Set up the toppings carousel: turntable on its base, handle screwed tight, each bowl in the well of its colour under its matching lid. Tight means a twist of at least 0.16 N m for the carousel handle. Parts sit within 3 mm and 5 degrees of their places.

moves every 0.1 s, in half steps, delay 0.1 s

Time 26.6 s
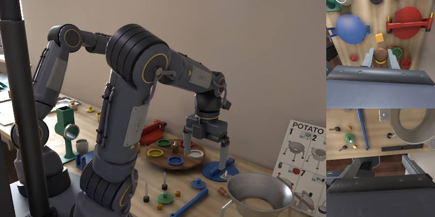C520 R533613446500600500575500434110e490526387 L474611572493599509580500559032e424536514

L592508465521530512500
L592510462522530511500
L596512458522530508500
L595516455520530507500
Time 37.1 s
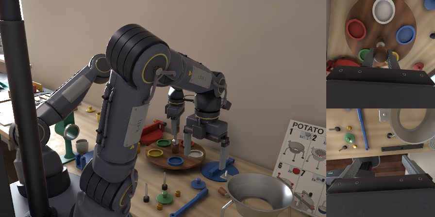C520 R533613446500600500575500434110e490526387 L517639554499600500457500410032e445564530

L503500500498612499500
L501500498498608499500
L501500498498610499500
L501500498498610499500
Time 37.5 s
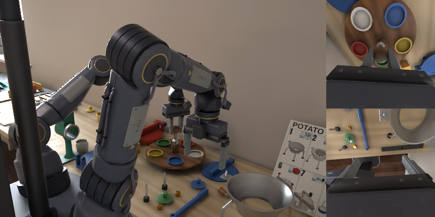C520 R533613446500600500575500434110e490526387 L517639555500600500405500470032e443566532

L501500498500610500500e496520515
L500500497500612500500
L498500499500610500500
L498500499500588500510
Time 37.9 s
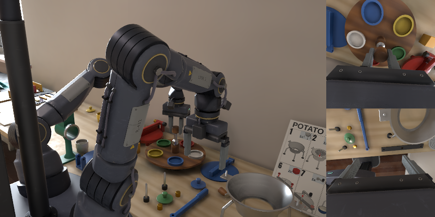C520 R533613446500600500575500434110e490526387 L517640555500600500418500558032e442570536

L498500499500540500509
hold
hold
L498498499500500500500
